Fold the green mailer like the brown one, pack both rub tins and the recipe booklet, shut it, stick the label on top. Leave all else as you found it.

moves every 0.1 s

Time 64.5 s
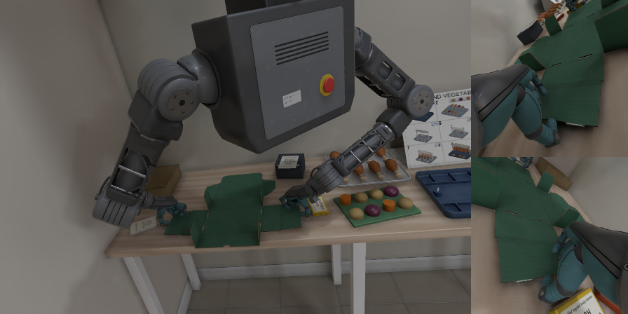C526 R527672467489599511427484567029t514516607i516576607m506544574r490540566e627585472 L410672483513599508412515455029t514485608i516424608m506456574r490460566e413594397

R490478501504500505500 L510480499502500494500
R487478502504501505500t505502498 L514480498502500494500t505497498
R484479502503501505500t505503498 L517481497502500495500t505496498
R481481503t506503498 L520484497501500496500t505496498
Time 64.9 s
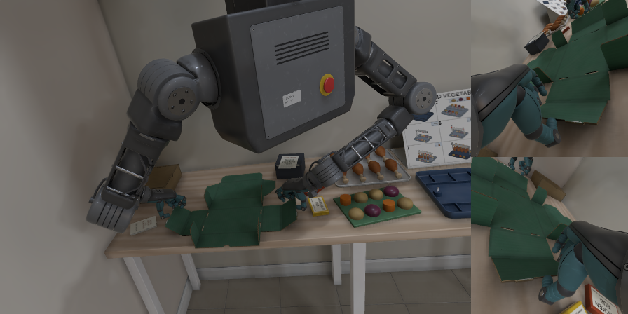C526 R523664468483598515428478565028t514516607i516576607m506544574r490540566e628584472 L414663483519598511413522456028t515483607i516424608m506456574r490460566e412593393

R479484503502501502500t506503498 L522487497501499497500
R478488504 L524490497e501499486
R481492503501501501500t504501499 L521493497
R497498501499501499500t503499500 L504499499499500500500
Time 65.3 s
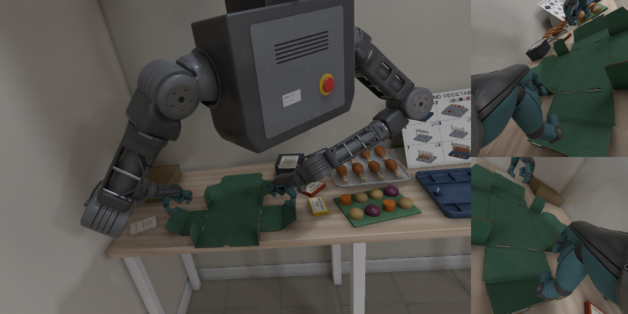C526 R515659469482597516428476566025t520520605i516576607m506544574r490540566e625587470 L421659482520597511414523455025t519480605i516424608m506456574r490460566e412592387

R514502498498500498500t499498500 L486503501498500502500t500502501
R516503498t497498501 L484502502499500502500t498502501
Rt497498501 Lt497502501
R501500499t498499500
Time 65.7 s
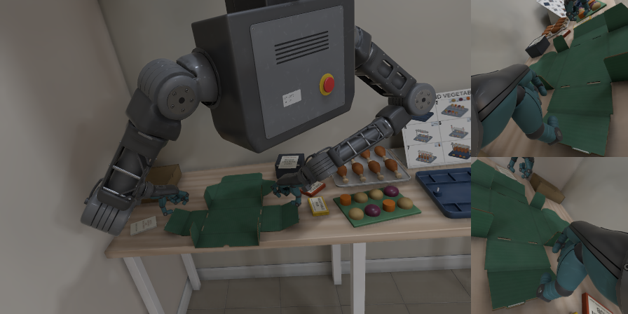C526 R520660468484598514428479566027t517518606i516576607m506544574r490540566e627584471 L417660482518598510413521455027t517482607i516424608m506456574r490460566e411591389

hold
Rt499500500
hold
R505497497498499498500 L497496500499499502500t499506507i499491511
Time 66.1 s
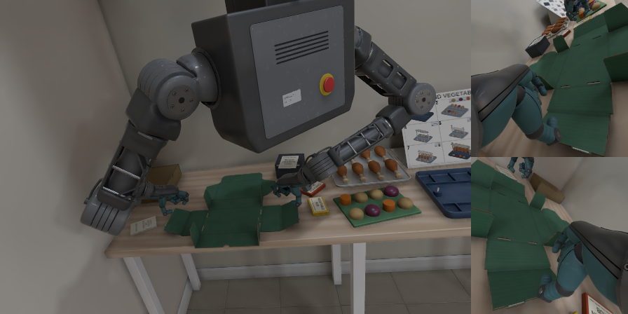C526 R520660468484598514428479566027t516518606i516576607m506544574r490540566e628584471 L416660482518598510413521455028t516483607i516423609m506456574r490460566e411591389

R514490493496498495500e508489511 L493489500496498507500t500513515i499483518
R513485485497494496500 L501483498495495508500t498517516
R500484476500489501500 L522480494497492505500t499512509i500494505
R488485469503486506500 L540482489499490502500t502506503i500497501
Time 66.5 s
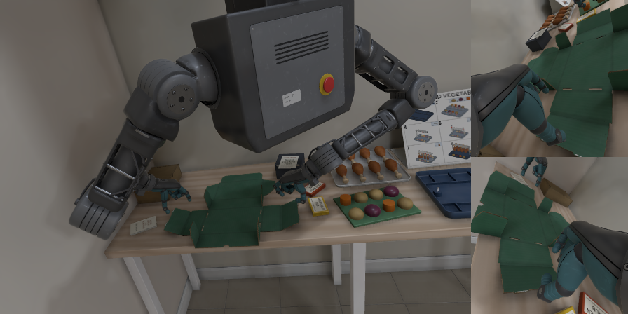C526 R523654461485598510421482558027t516518606i516576607m506544574r490540566e630581474 L420653481509599506416511447054t515500624i515406626m506456574r490460566e409589384

R483485467504486507500 L548485490498488502500t502503501
R483485468504486507500 L549488493497487503500t501502500i500498500
R483485469504485507500 L551491495496486505500t498501500
R487489475503488506500 L549497495495485505500
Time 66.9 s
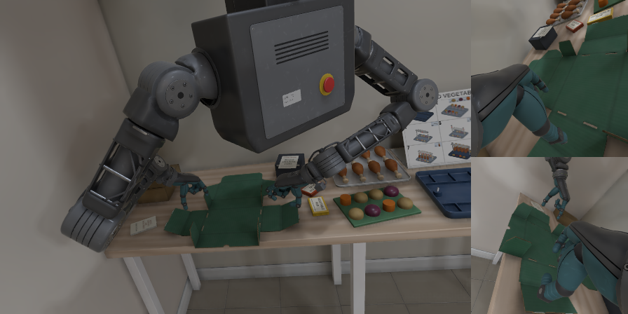C526 R515648448473596512413471539027t516518606i516576607m506544574r490540566e629583471 L440649477502600502427504432057t516502625i515404626m506456574r490460566e411588374

R494494488 L547502497495485505500
R499499497500498501500 L535513498496489504500
L519526499498494502500
L505536500
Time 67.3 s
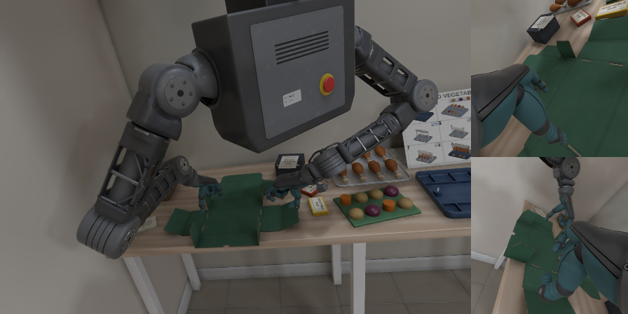C526 R514647446471595512412469536027t516518606i516576607m506544574r490540566e629583471 L452656476498600498436497423057t515502625i515404626m506456574r490460566e417593373

L500540500
L500532500
L500516500
L499504499
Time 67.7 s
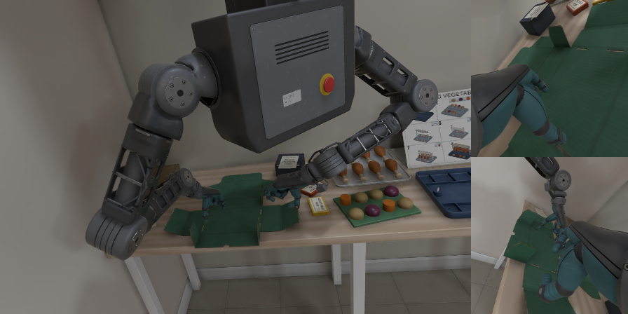C526 R514647446471595512412469536027t516518606i516576607m506544574r490540566e629583471 L452666476498600498436497423057t515502625i515404626m506456574r490460566e420596374

hold
hold
Rt504502501i500503502m500500501
Rt527515504i500519507m499499515r500499507
Rt546535497i501539506m498529545r499508534
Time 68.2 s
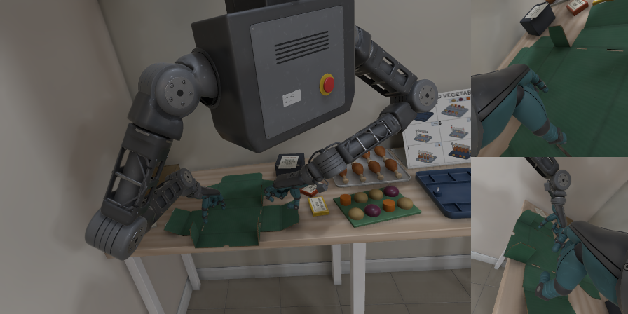C526 R514647446471595512412469536026t525521609i516583611m506543579r490540568e629583471 L452666476498600498436497423057t515502625i515404626m506456574r490460566e420596374

Rt546553483i508555492m497582543r495550553
Rt523561469i508545483m499601512r493594530
Rt495553470i508520489m500573484r494592494
Rt486533479i505508492m501529483
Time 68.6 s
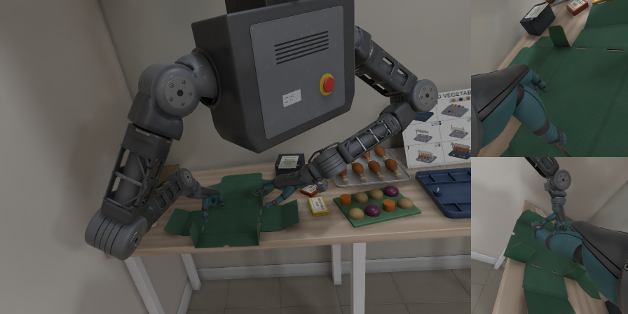C526 R514647446471595512412469536036t571590581i524640601m504641613r483626613e629583471 L452666476498600498436497423057t515502625i515404626m506456574r490460566e420596374

Rt490512492i503504496m501510491
Rt492504500m500507493r500505495
R494503499504498500500 L500502500
R484510497510495500500t496501501 L500507500
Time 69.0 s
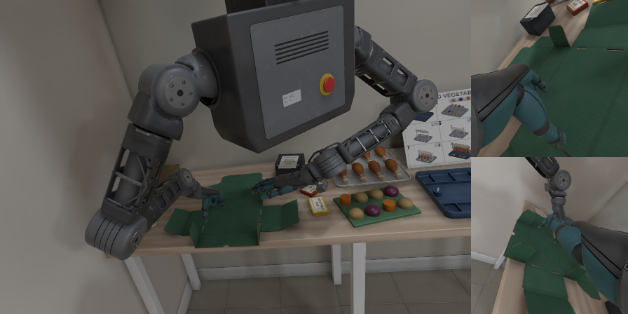C526 R513647446471595513412468535030t557603575i527644597m504653603r483644598e628584470 L452666476498600498436497423057t515502625i515404626m506456574r490460566e420596374

R475515495515492500500 L500511500
R472517495517490500500 L500512500
R473517495517490500500e475523493 L500511500
R473517496517490500500 L500511500
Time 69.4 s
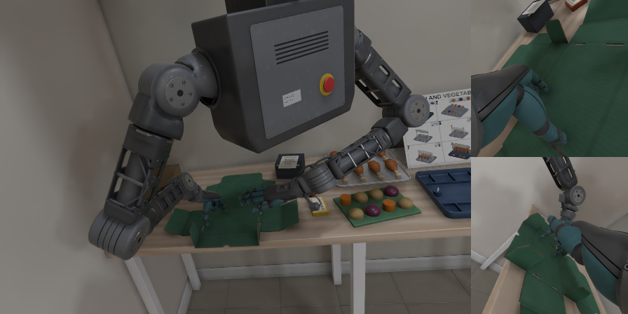C526 R503654445469590531408463516030t555604575i527644597m504653602r483645598e619593466 L452671476498600498436497423057t515502625i515404626m506456574r490460566e422597375

R473519496516490500500 L500511500
R475524496515491500500 L500516499
R482529498512493500500 L500517498
R492533500507496500500 L500517497i498497499
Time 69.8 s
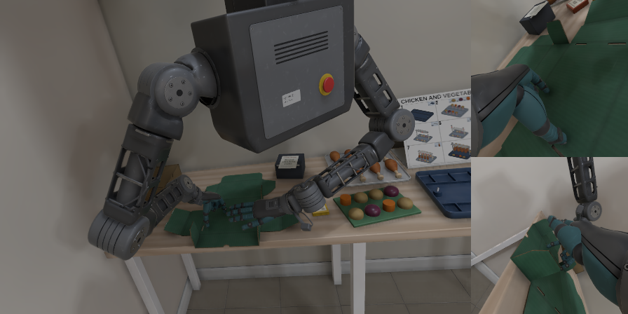C526 R492663444465582545407462496030t555604575i527644597m504654602r483645598e608600463 L452671477501600501436501423056t515503625i517406626m506456574r490460566e422597375

R499528502 L500517496
Li497495499
R501503501 Lt500499500
Li496494499
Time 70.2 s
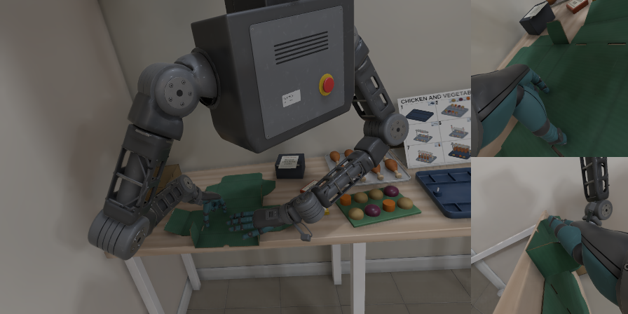C526 R491670445464581546408462495030t555604575i527644597m504654602r483645598e605602463 L452671477501600501436502423056t515503624i516407626m506456574r490460566e421597375

hold
Li497493498
Li497493498
R504499501 Lt501499500i496492497
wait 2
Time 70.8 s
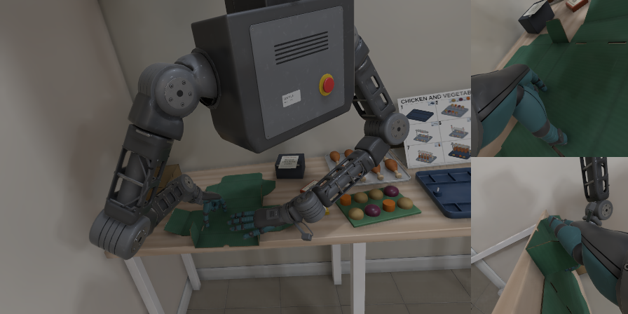C526 R492670445464581546407463495030t555604575i527644597m504654602r483645598e606602464 L453672477500600500436500423060t516504624i513401624m506456574r490460566e422597375

Li500498500
Li500499501
R501499501 Li500501501
R503499508 L500517495498500501500i501501501
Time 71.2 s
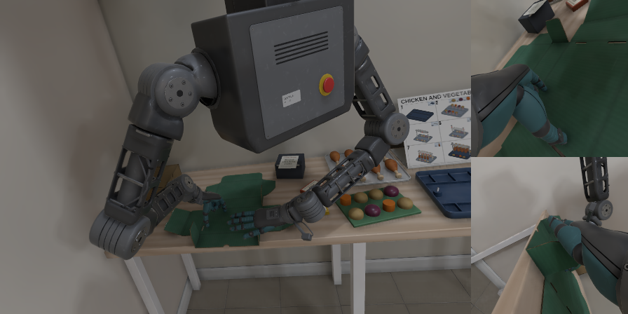C526 R492670445464581546408462495030t555604575i527644597m504654602r483645598e606602464 L452672477499600500436500423059t516503624i513400625m506456574r490460566e422597375

R504499517499500500500 L500518495499500500500t500499501i501502501
R504496522497500500500 Lt499498501i501502501
R504492521496500500500 Li501502500
R504492521496500500500t499501500 Li501500500
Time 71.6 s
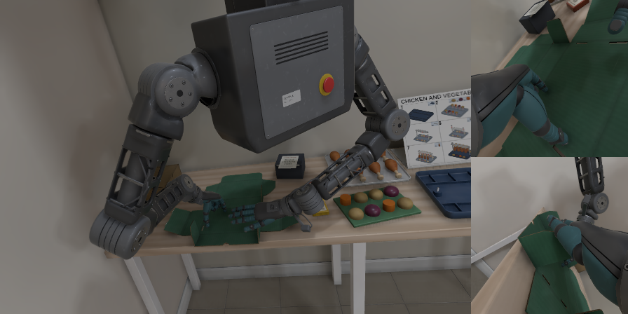C526 R493668452464583543408462496030t556603574i527644597m504654602r483645598e609600468 L452672477500600501436500423060t517504624i514401625m506456574r490460566e422597375

R503494524496500501500 Lt499493501i501506501r500500499
R503497525496501501500 Lt499488501i501511502m500500497r500500497
R504500526496501500500 Lt499487501i501512502
R504504525496500500500 Lt499488501m500500497r500500497
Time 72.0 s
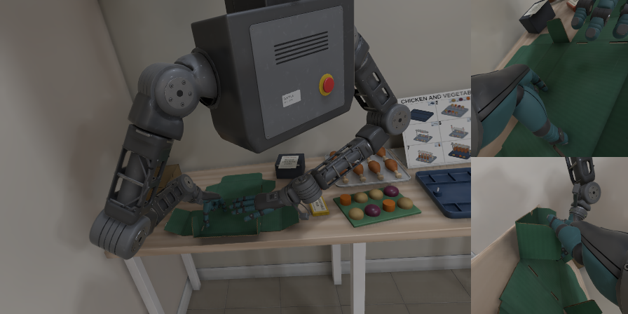C526 R494666460463585539408461499029t557604573i527644597m504654602r483645598e612597474 L452672477500600500436500423060t517504624i515401625m506456572r490460564e422597375

R504506525496500500500 Lt499489501i501511502m500500497r500500497
R503508523496501500500 Lt499491501i501509502m500500497r500500497
R504510520497501500500t499499502 Lt498492501i500508501m500500497r500500497
R503512518497500500500 L501518493498500501500t498493501i500507501m500500497r500499498
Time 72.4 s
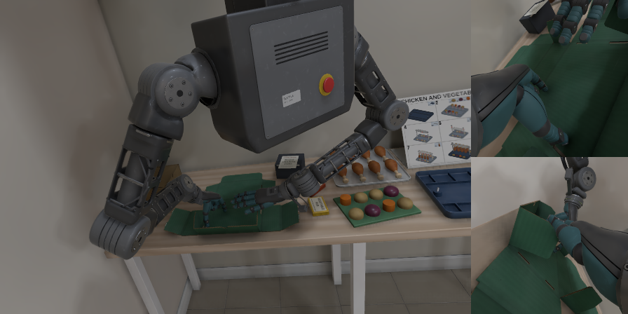C526 R495668469463586534408460501029t555605574i527644597m504654602r483645598e613596479 L452672477500600501436501423060t517504624i515401625m506456568r490460560e422597375

R504513517497500500500 Lt498494501i500506501
R503514514497500500500e497500509 Lt499495501i501505501m500500501r500499500
R503512512498500500500e497500508 Lt499495501m500500502r500500502
R503493507497500500500e503495509 Lt499496501i501504501m500500503
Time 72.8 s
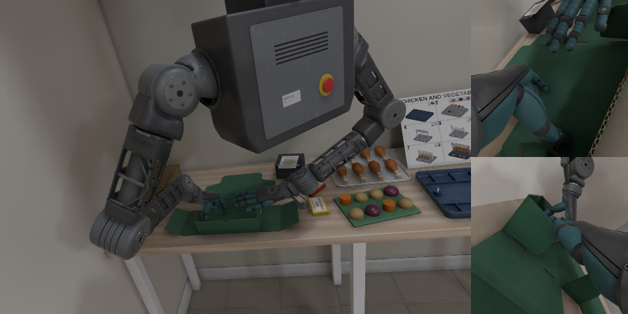C526 R495672475462588529409459503029t553605574i527644597m504654602r483645598e613595483 L452672478500600501436501423061t517505624i515402625m506456568r490459560e422597375

R504473501495501501500t502498501e510488512 Li500503501m500500503r500501503
R503469501490501502500t502499501e511486514
R502479504485501502500t501500499 Lm500500502r500500502
R501488507481501502500 Lt499494501i501505501
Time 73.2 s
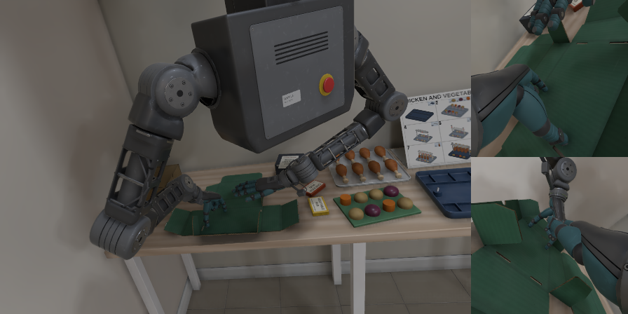C526 R496662476460590518410458510030t556603575i527644597m504654602r483645598e617590489 L452672477500600501436501423060t516505624i514402625m506456571r490459563e422597375

R501492507481501503500 Lt499492501i501507501m500500499r500500499
R502494507481501503500 Li501508502m500500497r500500497
R502496507481501503500 Li501507502
R501496508481501503500 Lt499493501i501506502m500500498r500499498
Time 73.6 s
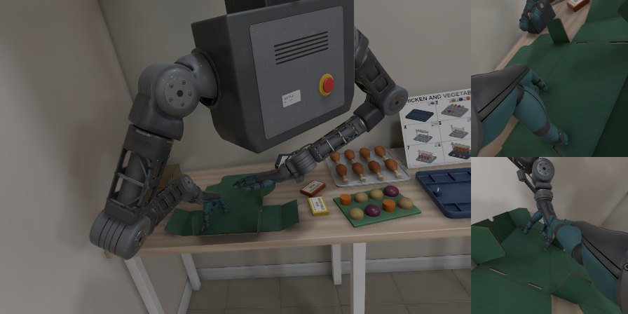C526 R496659478456589494412458523030t555604574i527644597m504654602r483645598e619586492 L452672477500600501436501423060t517504624i515402625m506456569r490459561e422597375

R502498507481501502500 Lt499492501i501508501
R503498507481501502500 Lt499488501i501511501m500499498r500499498
R502498508481501503500 Lt499487502i501513502m500500497r500499498
R501498507481501503500 Lt499488502i501511502r500499497
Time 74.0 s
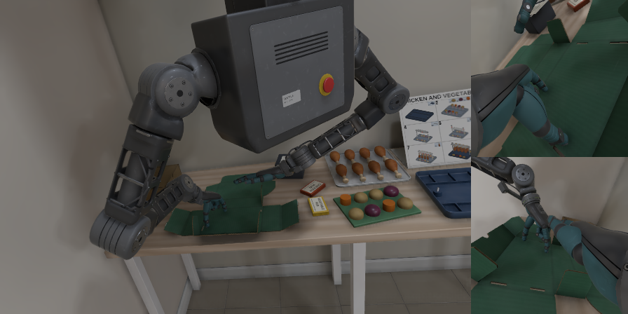C526 R496658481452582471414462535030t555604574i527644597m504654602r483645598e620586492 L452672478500600501436501423061t517505624i515402625m506456566r490458559e422597375

R501499507481501503500 Lt499490501i501509501m500499498
R501498507481501503500 Li501509502m500499499r500500499
R502499506481501502500 Lt499489501i501511502
R502500507481501502500 Lt499491501i501509502
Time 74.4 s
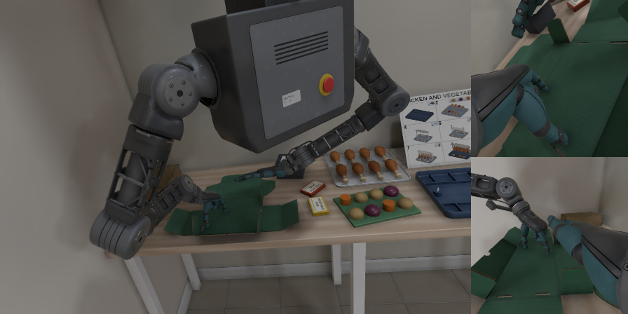C526 R496656483448569451416469545030t555604574i527644597m504654602r483645598e619587491 L452672477500600501436501423061t517504624i515401625m506455564r490457557e422597375

R502502507481501503500 Lt499493501i501507501m500500501r500500501
R501504506481501503500e493509494 Lt498494501i500506501m500501502r500501502
R501508506482501502500 Li500505501m500501503r500501503
R501517503487501501500 Lt499495501i501504501m500501503r500501503
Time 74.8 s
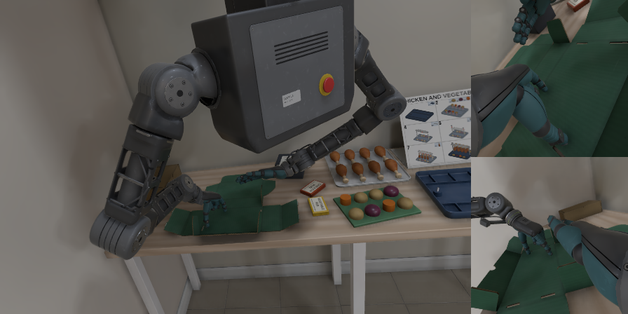C526 R496657485444552435418478553030t555604574i527644597m504654602r483645598e616590489 L452672477500600501436501423061t516505624i514402625m506456566r490458559e422597375

R501526501492501501500 Lt499496501i501504501m500500503r500501503
R501521499 Li501503501m500500503
R501510499 Lm500500503r500501502
Li501504501r500500502
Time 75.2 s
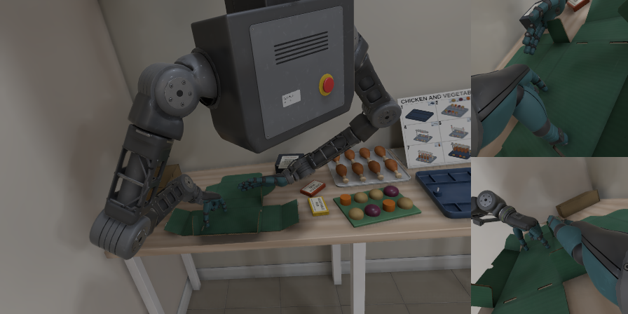C526 R496664486443546432419481555030t555604574i527644597m504654602r483645598e612594487 L452672477500600501436500423060t517504624i515402625m506456570r490459562e422597375

R502500499 Lt499493501i501506501r500500501
R502500498 Lt499491501i501508501m500500498r500499499
R500500491502500500500 L500519493m500500497r500500497
R499499482504500499500 Lt498493501i500507502r500500497
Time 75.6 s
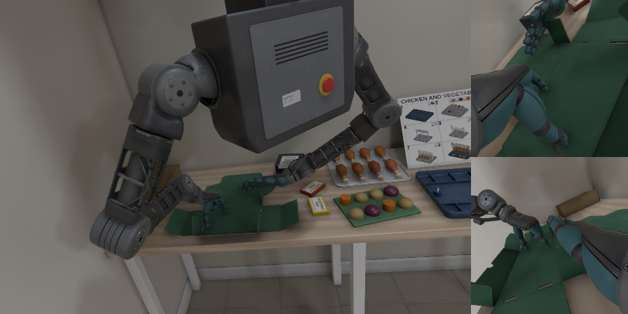C526 R496664485443547433419481555030t555604574i527644597m504654602r483645598e612594486 L452672478500600501436501423061t517505624i515402625m506456569r490459562e422597375

R498496476507499499500 Lt498494501i500506502
R499495475509499498500 Lt498495501i500505501r500500501
R498498472510499498500 L500520492498500501500t498493501i500506501m500500501
R498501470510499498500 L500520492t498488501i500509501m500500499r500499500
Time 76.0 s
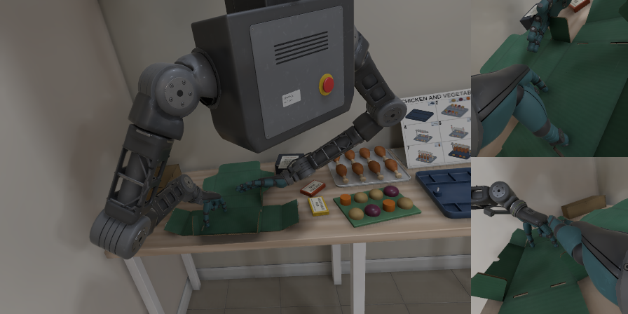C526 R495662477445556439418476552030t555604574i527644597m504654602r483645597e615593484 L453672478501600501436501423061t517506624i515403625m506456568r490459561e422597375

R498505469510499499500 Lt498488501m500499498r500499498
R498509469509499499500 Lt498490501i500507501
R499512472508499498500r499500500 Lt498491501i500506501
R499515474507500498500 Lt498493501i500505501
